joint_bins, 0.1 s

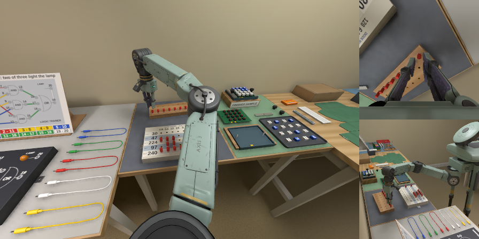R joints 28 108 -86 65 -75 102 -100, 838 66 89, 0 0 -100, 65 76 0, 18. Torso joints 521. Base. Head -8 40. Camera 240 -12 461, 76 -11 -64, -14 -99 0

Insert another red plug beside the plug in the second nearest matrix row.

128 127 128 129 128 127 128 39 128 128 128 128 128 128
